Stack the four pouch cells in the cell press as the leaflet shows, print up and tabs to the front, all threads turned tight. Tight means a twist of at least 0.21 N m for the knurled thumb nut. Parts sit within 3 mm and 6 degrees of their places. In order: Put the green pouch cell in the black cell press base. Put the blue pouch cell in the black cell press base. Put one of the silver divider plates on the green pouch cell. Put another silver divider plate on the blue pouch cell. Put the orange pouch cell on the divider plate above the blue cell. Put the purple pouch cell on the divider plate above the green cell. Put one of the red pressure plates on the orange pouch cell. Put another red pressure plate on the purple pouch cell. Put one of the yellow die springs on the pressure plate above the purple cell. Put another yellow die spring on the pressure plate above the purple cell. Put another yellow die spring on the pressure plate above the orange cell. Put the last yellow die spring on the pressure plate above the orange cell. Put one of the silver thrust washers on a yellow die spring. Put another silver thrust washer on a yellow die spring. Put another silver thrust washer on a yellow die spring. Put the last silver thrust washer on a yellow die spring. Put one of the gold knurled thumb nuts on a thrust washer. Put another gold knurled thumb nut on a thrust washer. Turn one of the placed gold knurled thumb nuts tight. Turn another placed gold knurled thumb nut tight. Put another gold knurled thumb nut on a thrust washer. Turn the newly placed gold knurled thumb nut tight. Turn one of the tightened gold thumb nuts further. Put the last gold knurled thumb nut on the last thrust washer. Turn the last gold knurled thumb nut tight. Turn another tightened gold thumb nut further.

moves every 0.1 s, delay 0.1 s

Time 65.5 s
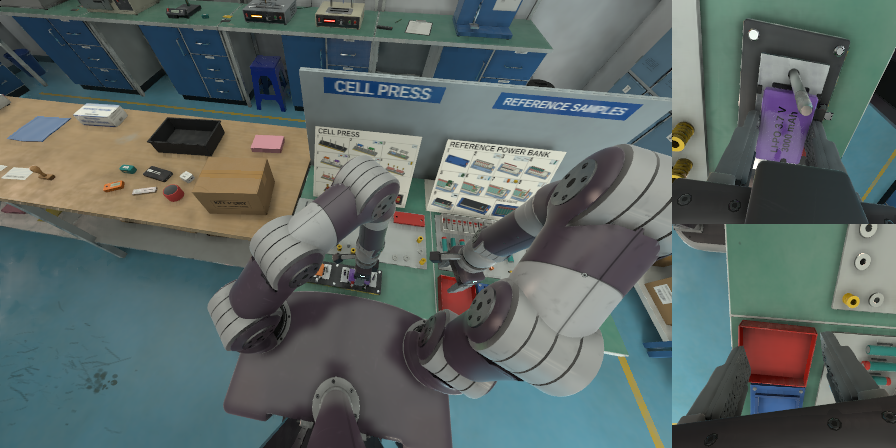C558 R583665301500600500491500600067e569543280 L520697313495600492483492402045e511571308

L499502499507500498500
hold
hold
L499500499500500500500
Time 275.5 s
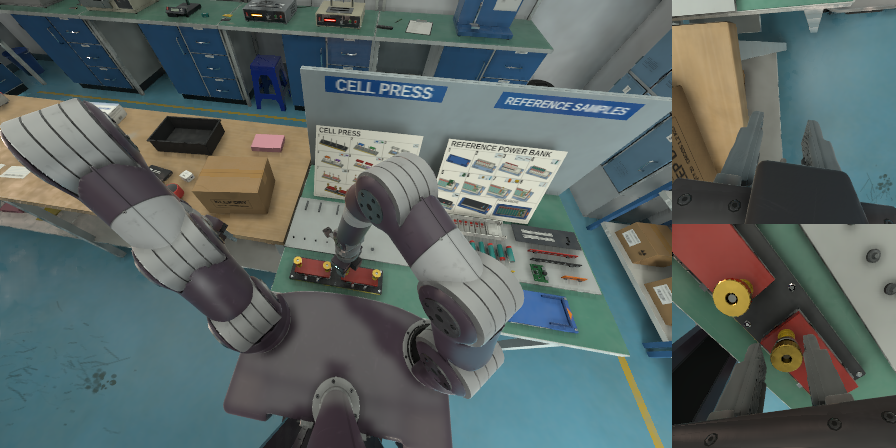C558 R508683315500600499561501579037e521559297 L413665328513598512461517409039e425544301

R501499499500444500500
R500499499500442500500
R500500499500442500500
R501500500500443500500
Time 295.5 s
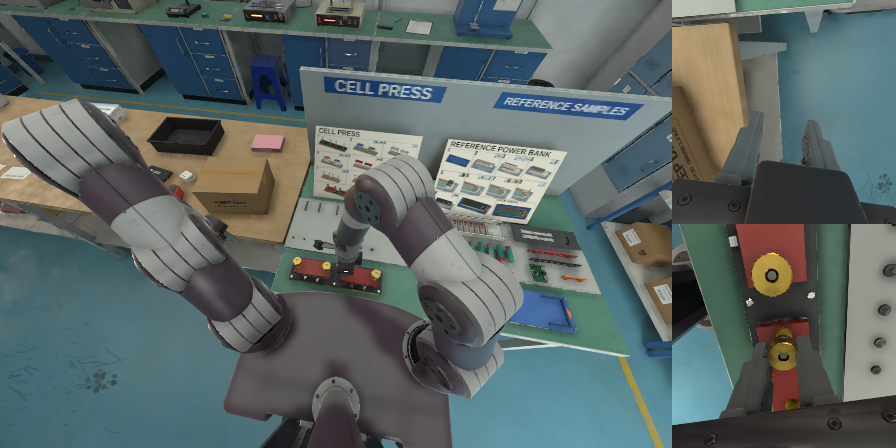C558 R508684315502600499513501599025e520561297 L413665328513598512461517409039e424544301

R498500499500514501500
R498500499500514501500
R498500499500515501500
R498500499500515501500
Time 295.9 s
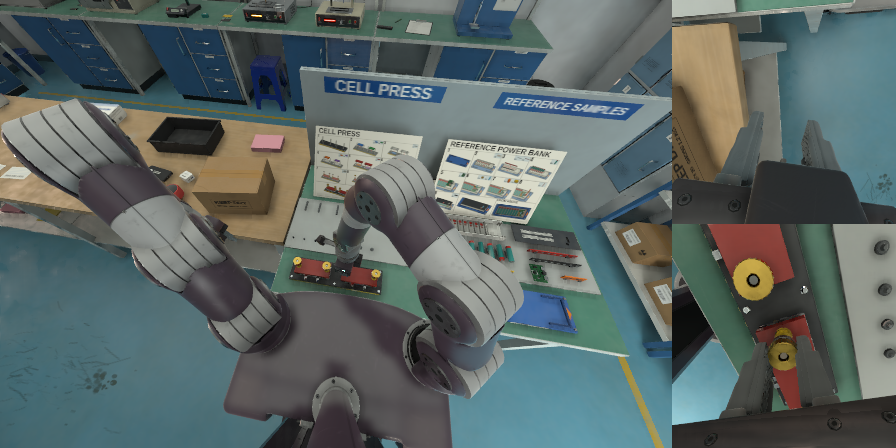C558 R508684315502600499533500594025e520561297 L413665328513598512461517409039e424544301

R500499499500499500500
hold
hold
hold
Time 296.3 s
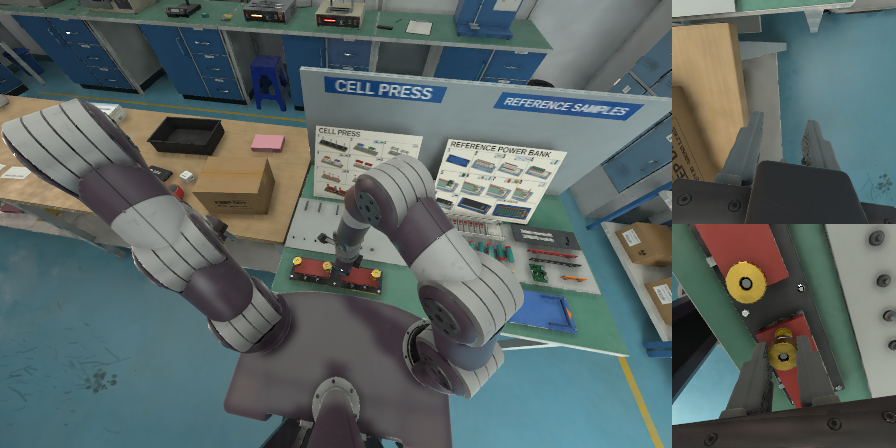C558 R509684315502600499538500592025e520561297 L413665328513598512461517409039e425544301

hold
R500499499500499500512
hold
hold
hold
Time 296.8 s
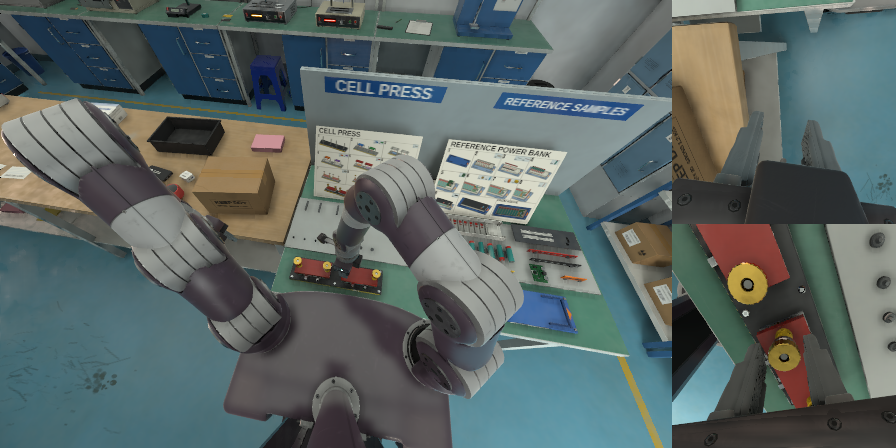C558 R509684315502600499538500593037e520561297 L413665328513598512461517409039e425544301

R502500499500498500500
R501500499500482500500
R501499499500461500500
R500499499500450500500
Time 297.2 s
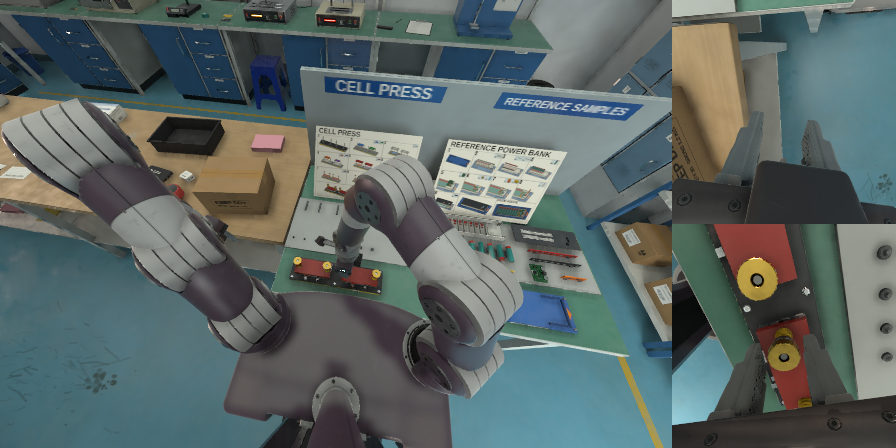C558 R509684315502600499519500598037e520561297 L413665328513598512461517409039e425544301

R500500499500448500500
R501500499500448500500
R501499500500448500500
R500499500500448500500
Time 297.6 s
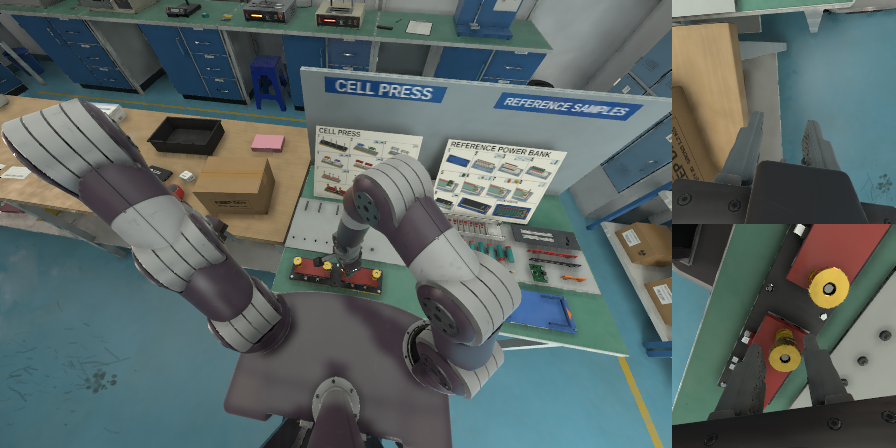C558 R509684315502600501443501582037e520560297 L413665328513598512461517409039e425544301

R500500499500448500500
R500499499500448500500
R500499499500448500500
R500500499500448500500
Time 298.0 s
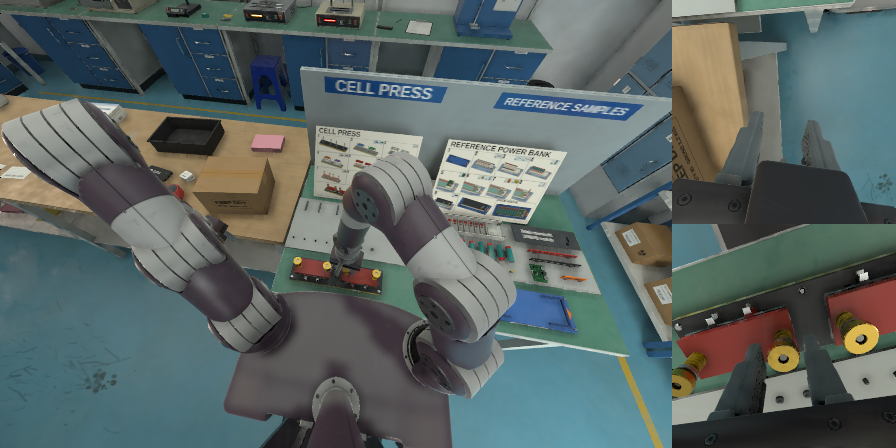C558 R508684315501600502402501517037e519560298 L413665328513598512461517409039e425544301

R500500499500449500484
R501499499500465500500
R501499499500486500500
R500499499500497500493
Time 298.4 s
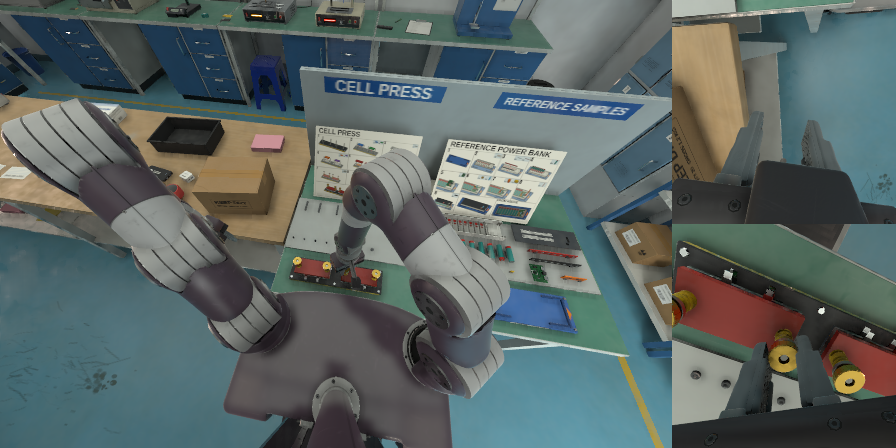C558 R508684315500600502409500458026e519560299 L413665328513598512461517409039e425544301

R500499499500501500500
R500499499500520500500
R500499499500543500500
R500499499500557501500
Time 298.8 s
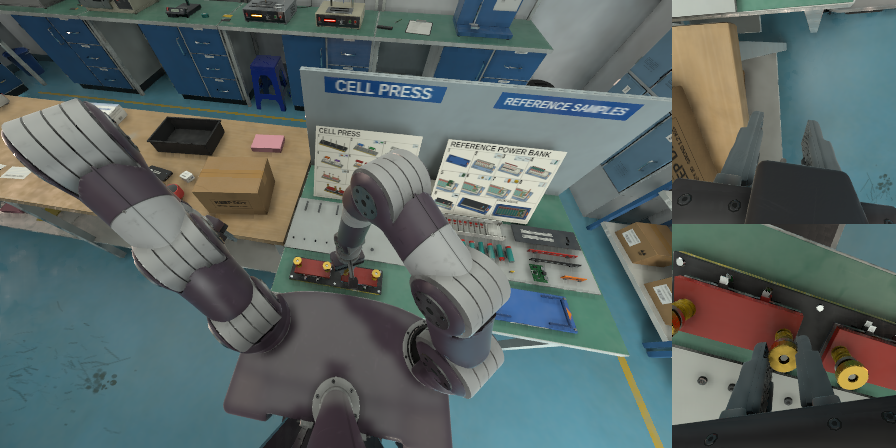C558 R508684315500600502403501476025e519560299 L413665328513598512461517409039e425544301

R500499499500560501500
R500499499500560501500
R500499499500561500490
R500499499500560500490
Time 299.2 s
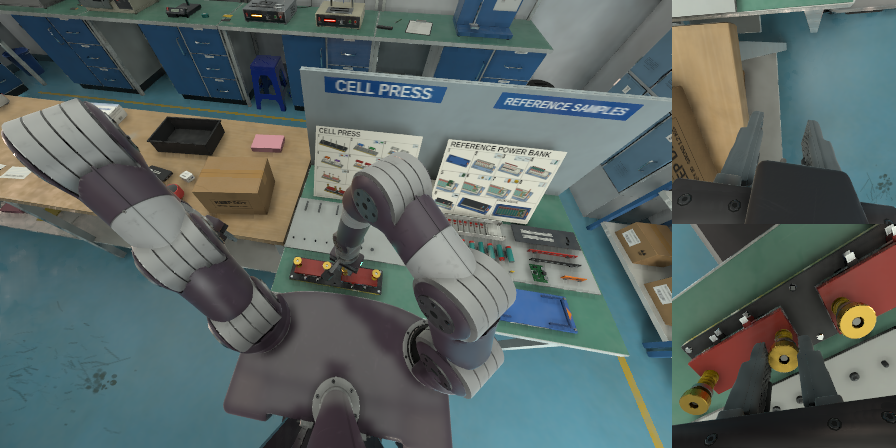C558 R508684315501600501420501560027e519560298 L413665328513598512461517409039e425544301

R500499499501559500490
R501499499501559500490
R501500499501557501511
R501500498500540501500
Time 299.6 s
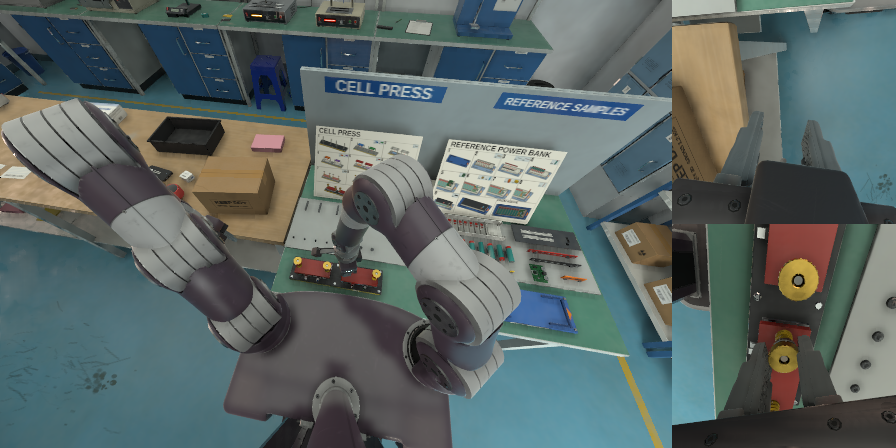C558 R508684315502600499495501600038e520561297 L413665328513598512461517409039e425544301

R501499498500516500500
R501499499
hold
hold
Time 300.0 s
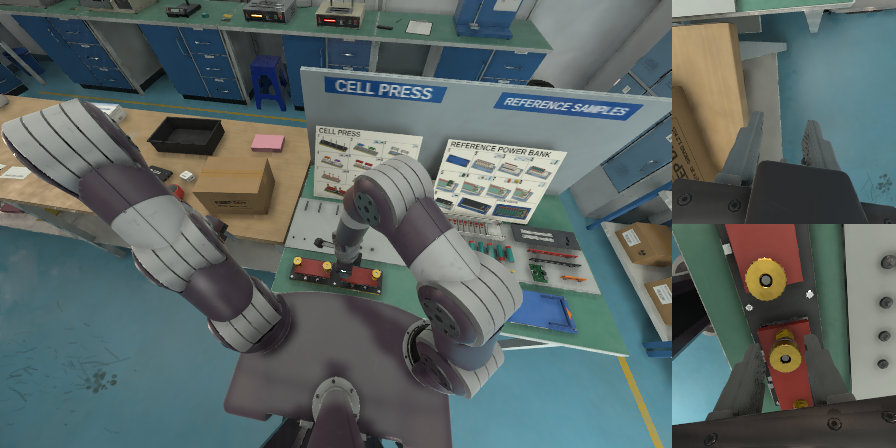C558 R508684314502600499520500598039e520561297 L413665328513598512461517409039e425544301

R501494499
R502489499500496500500
R504486499500478500500
R507487498500458500500
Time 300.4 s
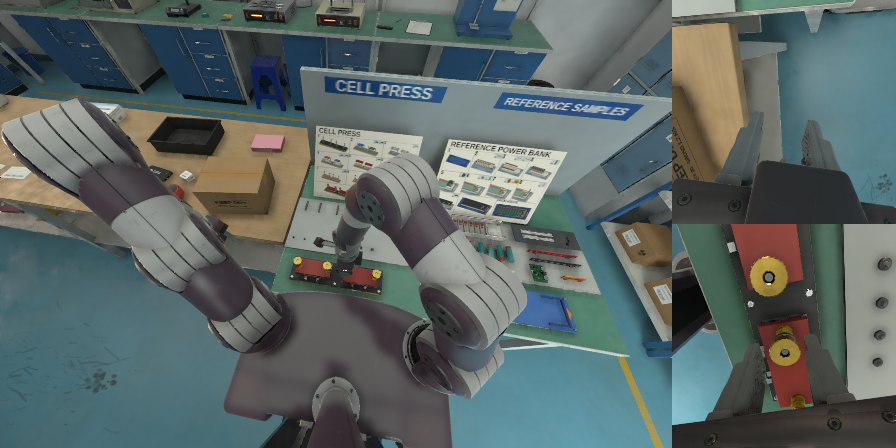C558 R509682314502600499513500599039e521559296 L413665328513598512461517409039e425544301

R510491498500448500500
R512495498500446500500
R512498498500445500500
R511499497500445500500
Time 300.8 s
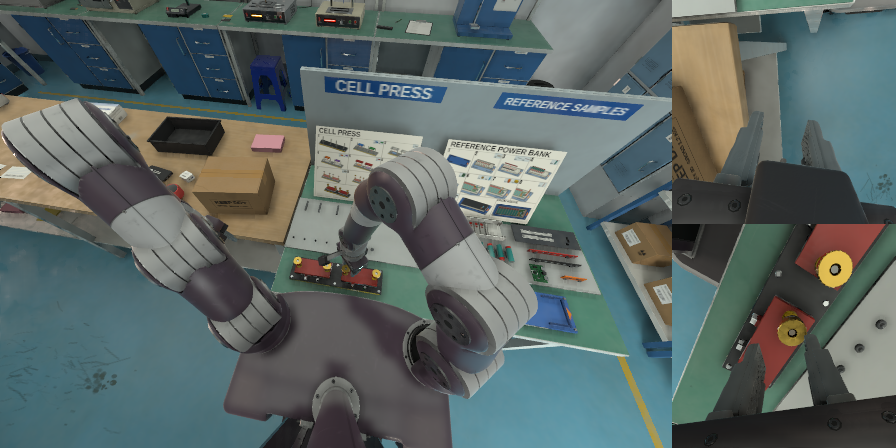C558 R513678314501600501439500580039e524555295 L413665328513598512461517409039e425544301

R511499497499445500500
R511499497499445500500
R510500498500446500500
R510500498500446499500
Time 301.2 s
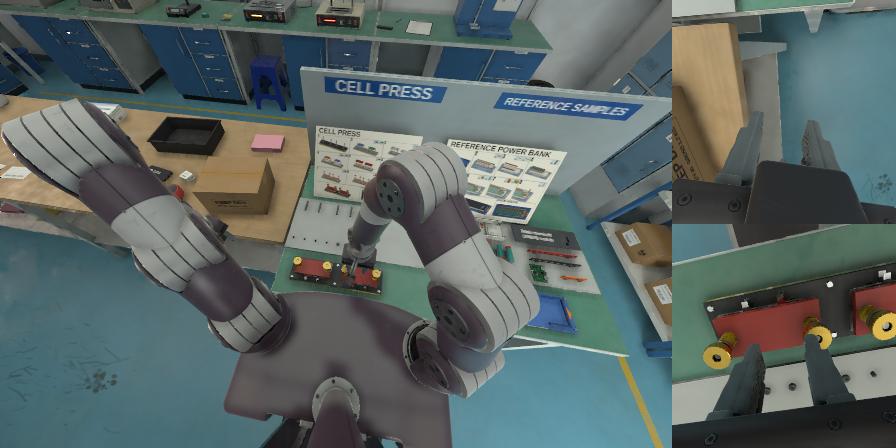C558 R517678313500600501400500509039e527554296 L413665328513598512461517409039e425544301

R510499497500445499500
R510499497500444500500
R510499498500445500500
R510499497500445499500
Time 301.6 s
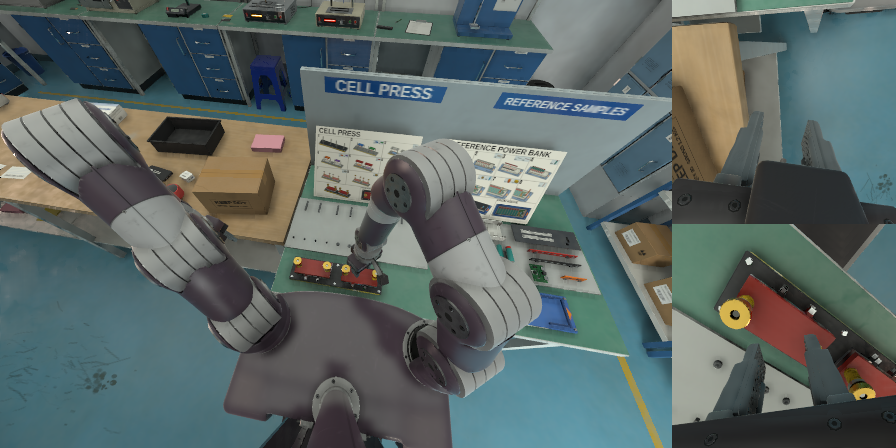C558 R521678312499600500427500432039e529553297 L413665328513598512461517409039e425544301

R510499497500445499500
R510499498500445500500
R510499498500445500500
R511499497501446499500
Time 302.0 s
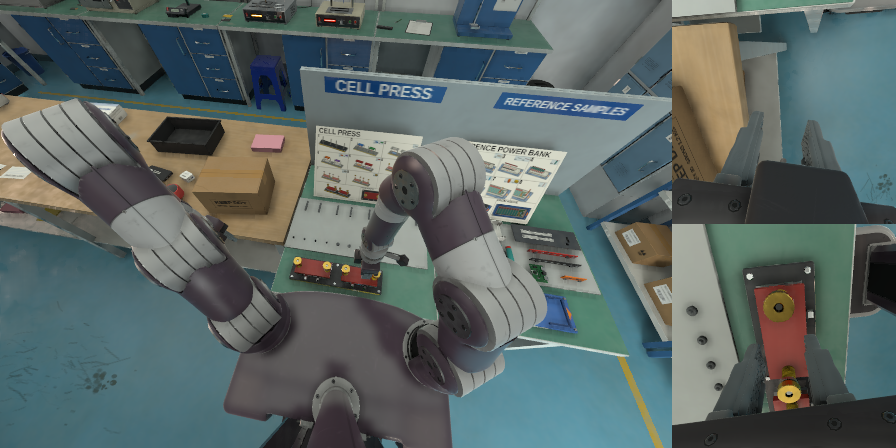C558 R525678312499600500501500400039e532553297 L413665328513598512461517409039e425544301

R511499497501445499500
R512500497500445499500
R513500498500445500500e507500501
R513501497500446500500e508501500
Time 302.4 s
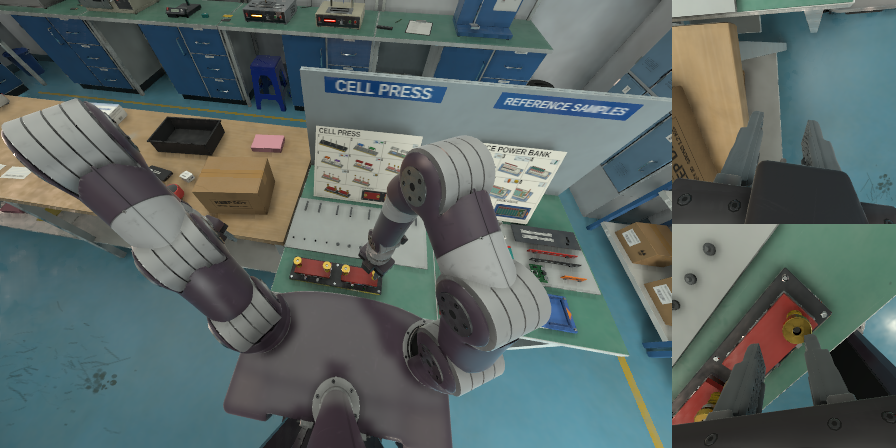C558 R530678311500600500575500434039e534552297 L413665328513598512461517409039e425544301

R511505497500447500500e505505504
R509510498501450500500e501508512
R505512499501469500500e499511513
R501511500500490500482e499511505 Le500500501
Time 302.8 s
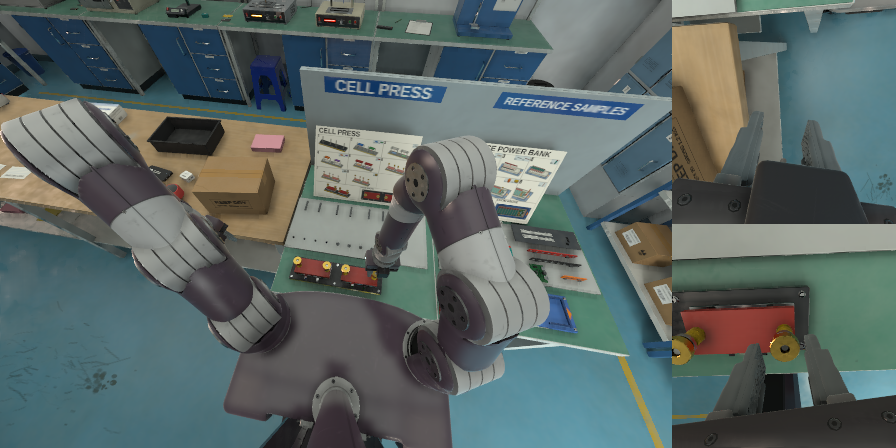C558 R534681310500600500600500503039e537554300 L413665328513598513461517409039e425544301

R501506499
R501501498
hold
hold
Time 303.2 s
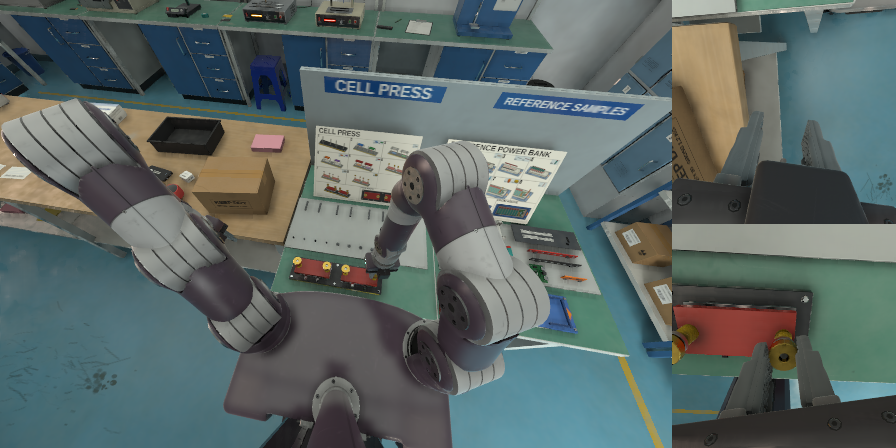C558 R534683310500600500600500506025e537557301 L413665328513598512461517409039e425544301

R501500498500500500493
R501500498500500500504
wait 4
R500500498500526500500
R500500498500551500500e501502494 Le500499500
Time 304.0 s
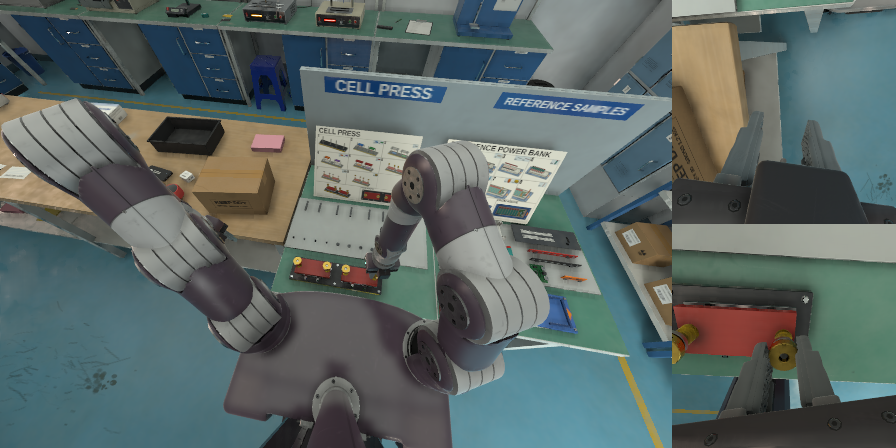C558 R534683310500600500600500501025e537557301 L413665328513598512461517409039e425544301

R500500498500559500500e501502492
R500500498500559500500e502502491 Le501501499
R500500499500560500500e502502491 Le500500500
R500500499500560500500e501502494
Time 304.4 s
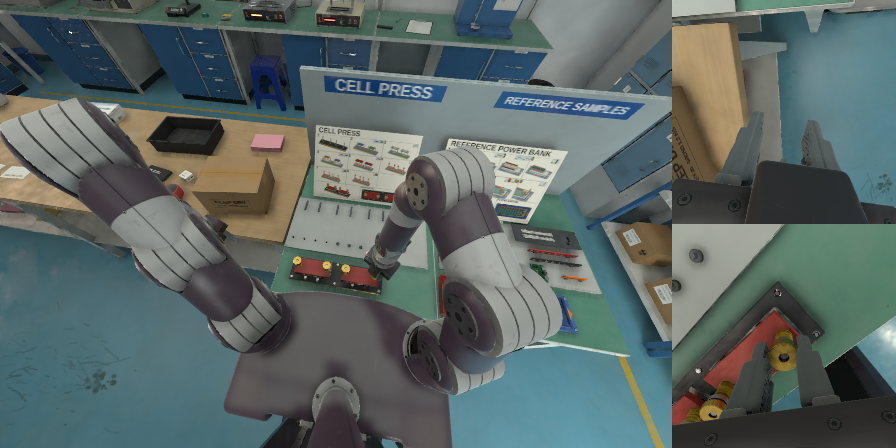C558 R534683310500600500565500424025e538557298 L413665328513598512461517409039e425544301

R500500499500560500500
R500500499500557500500
R500500499500544500500
R500500499500528500500
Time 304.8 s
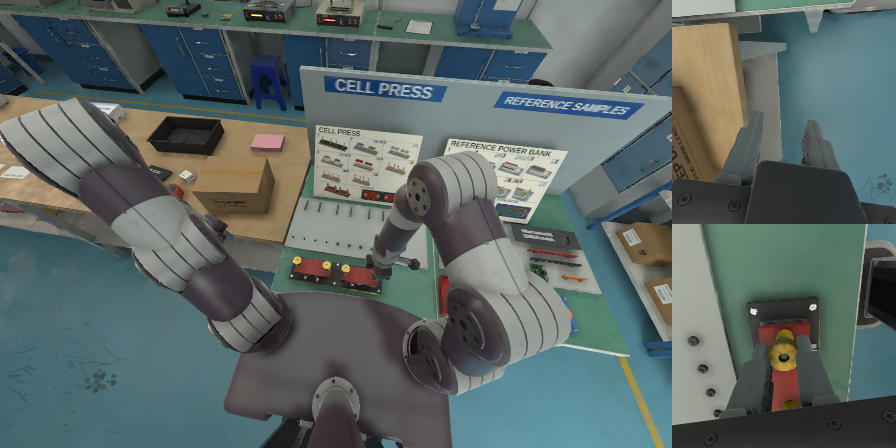C558 R534683310501600500486500401025e538557297 L413665328513598512461517409039e425544301

R500500499500522501500
R500500499500520501500
R500500499500520500500
R500500499500520500500
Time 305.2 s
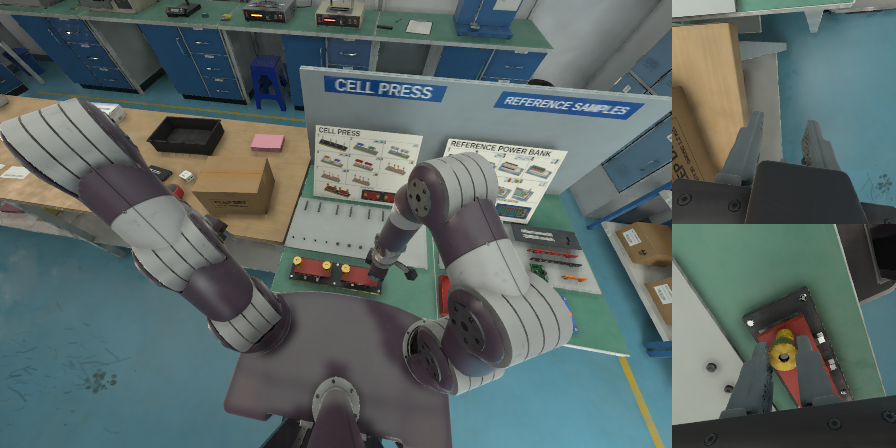C558 R534683310500600500454500411025e538557296 L413665328513598512461517409039e425544301

R500500499500520500500
R500500500500520500500
R500500500500520501500
R500500500500520501500
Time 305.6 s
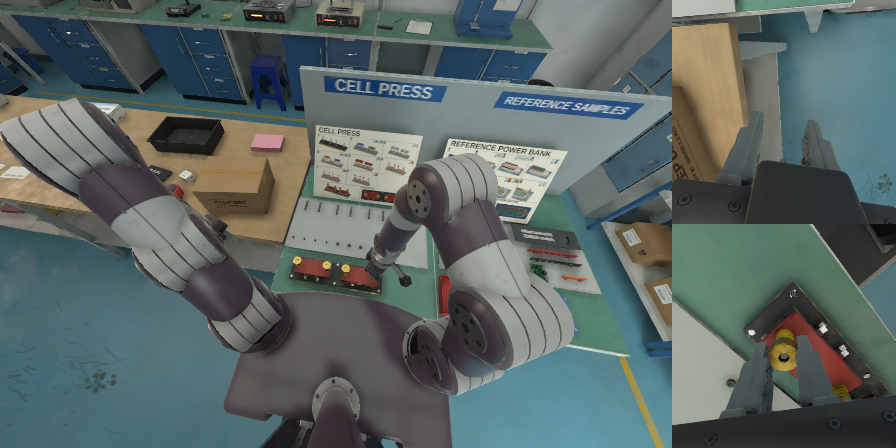C558 R534683310501600500430500429025e538558296 L413665328513598512461517409039e425544301

R500500500500520500500e501501497 Le500500501
R500500500500522500500
R500500500500536500500
R500500500500552501500
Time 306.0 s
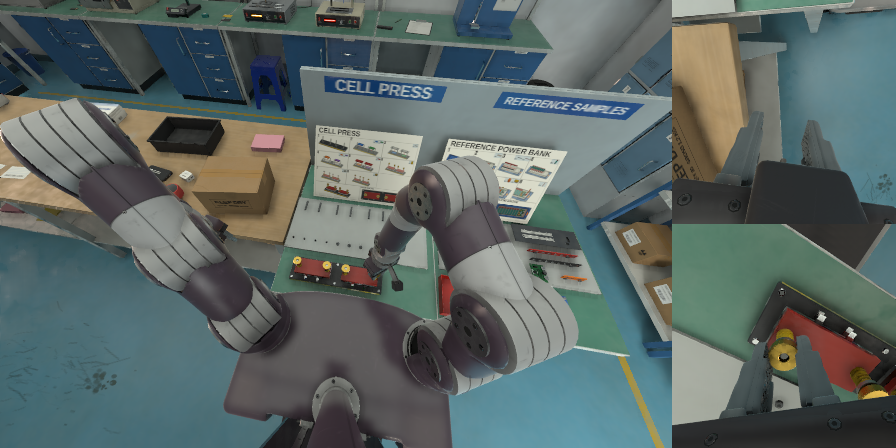C558 R534683310501600499410500457025e538558295 L413665328513598512461517409039e425544301

R500500500501559501500
R500500500501556500500
R500500500500541500500
R501500500500524501500
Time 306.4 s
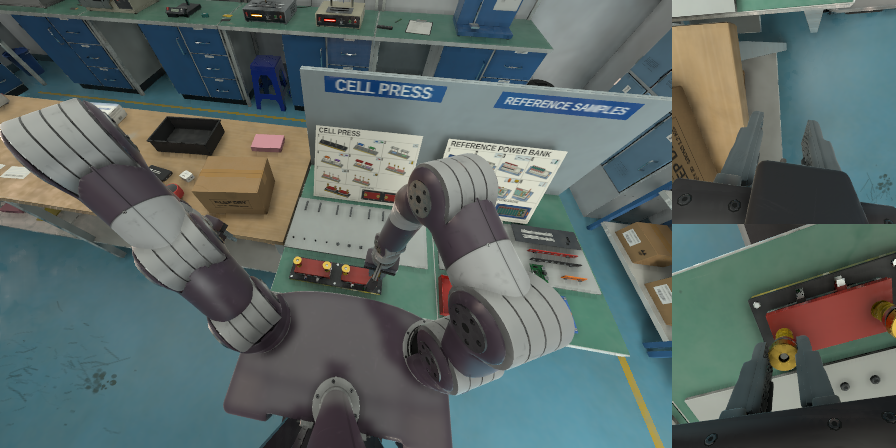C558 R534683310500600500406501535025e538558296 L413665328513598512461517409039e425544301

R501500500500516501500
R500499499500497500500
hold
hold
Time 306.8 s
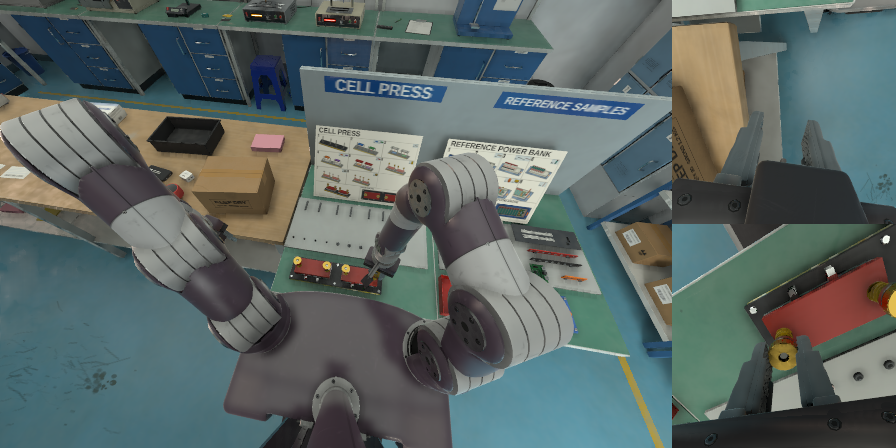C558 R534683310500600499410500543025e538558296 L413665328513598512461517409039e425544301

hold
hold
R500499499500524500500
R500500499500548500500
R500500500500557500490e500499502
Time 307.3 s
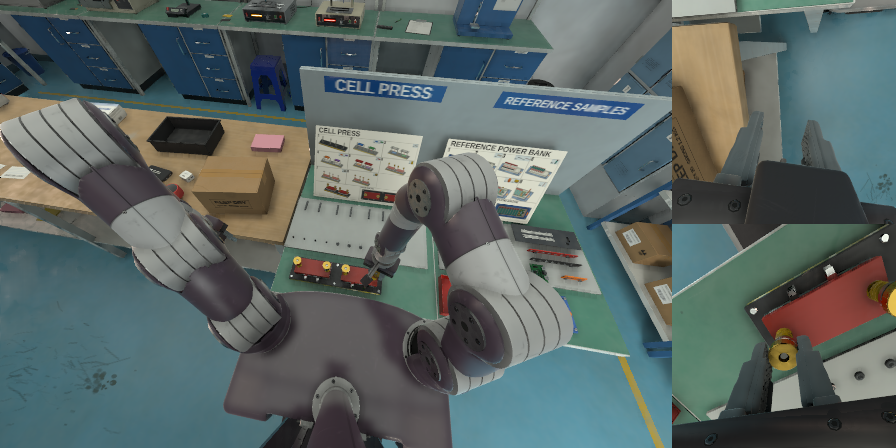C558 R534683310500600499416501555027e538558297 L413665328513598512461517409039e425544301

R501500500500558500490
R501500500501558500490
R500500500501554500513
R500500500500534500500
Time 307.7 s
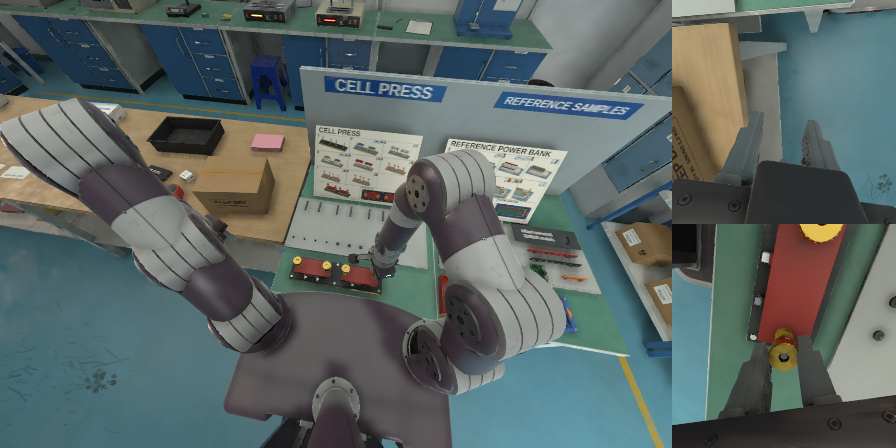C558 R534683310500600499487501599027e538557299 L413665328513598513461517409039e425544301

R501500499500512500500
hold
hold
R501492499
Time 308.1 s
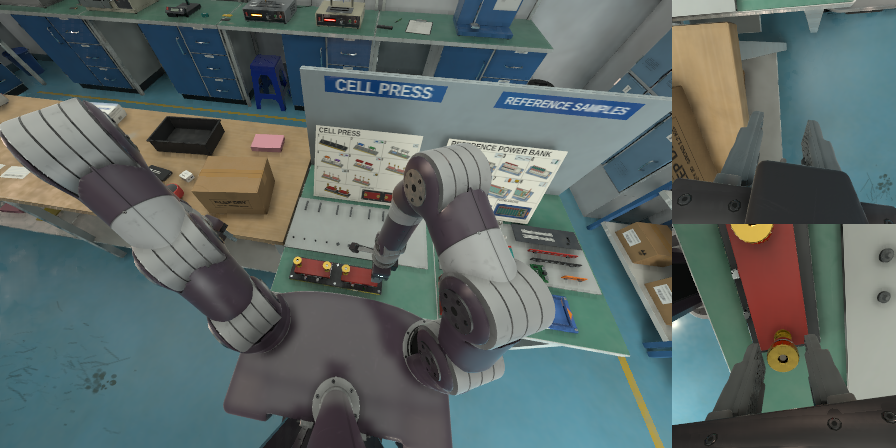C558 R534683310500600500517500598039e537557300 L413665328513598512461517409039e425544301

R502483499500498500500e505485487
R509473498500487500500e512477478
R516465498500474500500e518473472
R521465498500464500500
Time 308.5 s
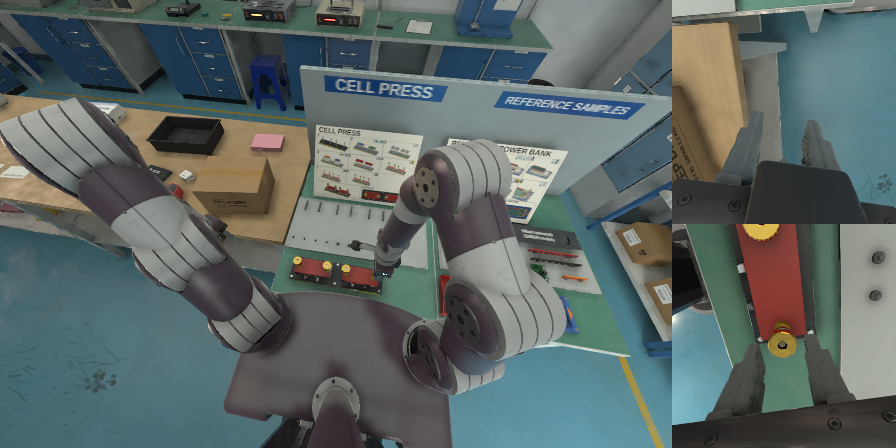C558 R535676310500600500509500600039e540551294 L413665328513598512461517409039e425543301

R524469498500458499500
R525470498500457499500
R525471498500459499500
R522475498499468499500
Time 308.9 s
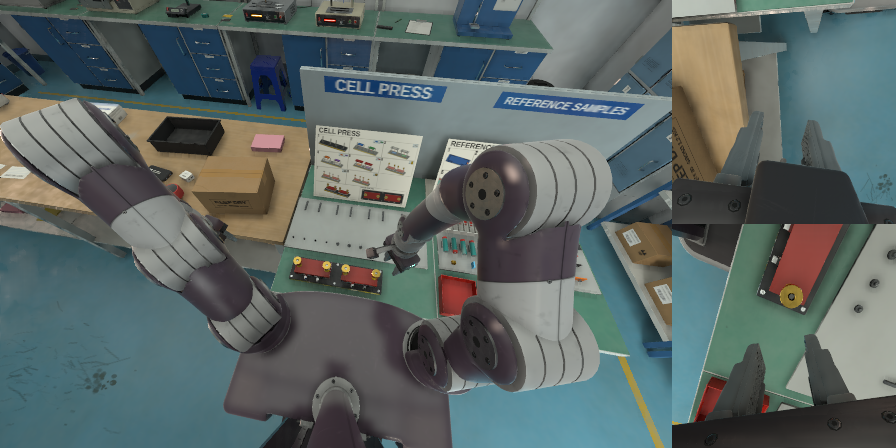C558 R544662310499600501452499588039e548541282 L413665328513598512461517409039e425544301

R517481498499479498500
R510490498500490499500
hold
hold
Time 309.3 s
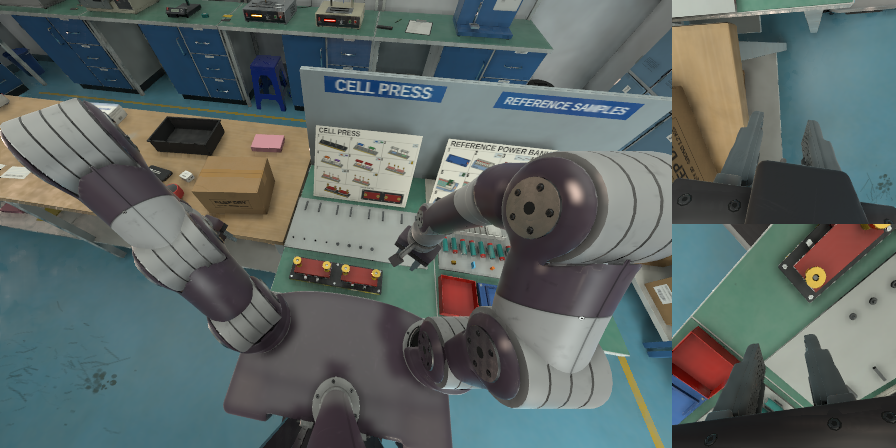C558 R551654310500600501426499567039e551537274 L413665328513598512461517409039e425544301

hold
hold
hold
hold
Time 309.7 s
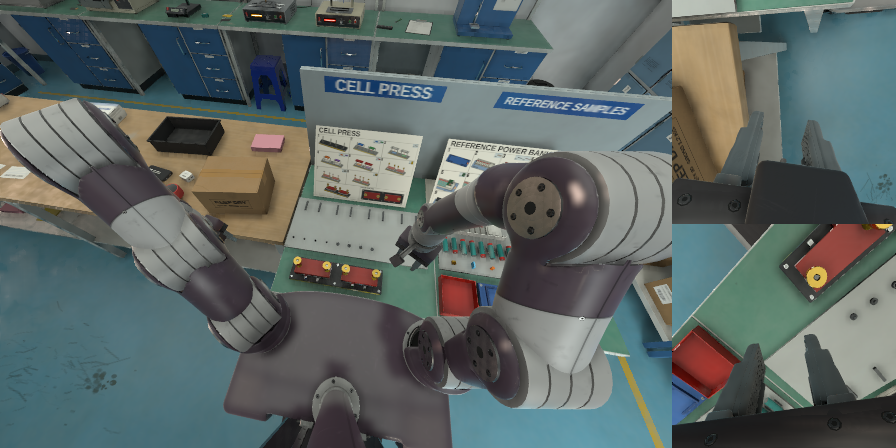C558 R551654310500600500426500567039e551537274 L413665328513598512461517409039e425544301

hold
hold
hold
hold
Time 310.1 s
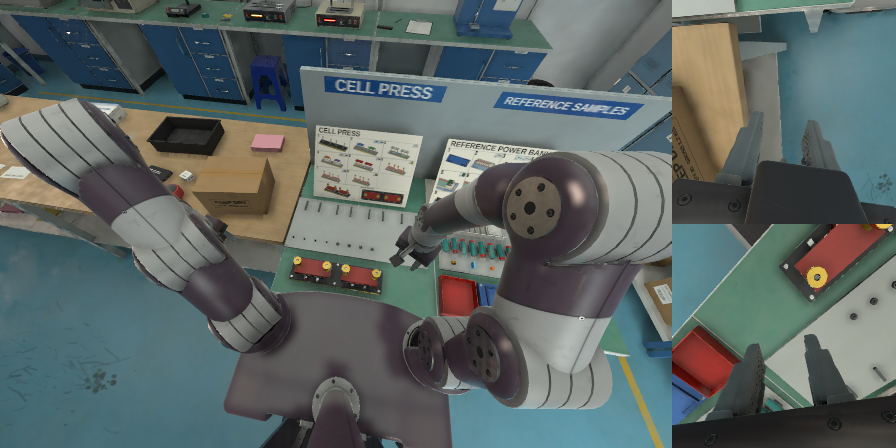C558 R551654310500600500426500567039e551537274 L413665328513598512461517409039e425544301

hold
hold
hold
hold
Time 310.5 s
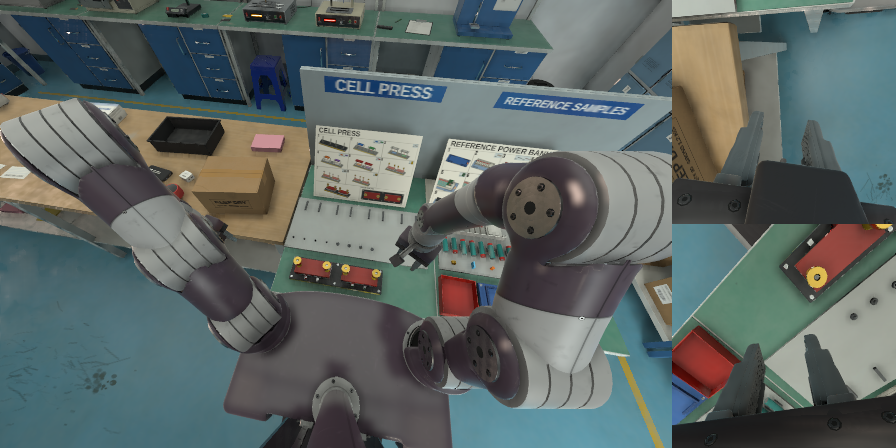C558 R551654310500600500426500567039e551537274 L413665328513598512461517409039e425544301

done
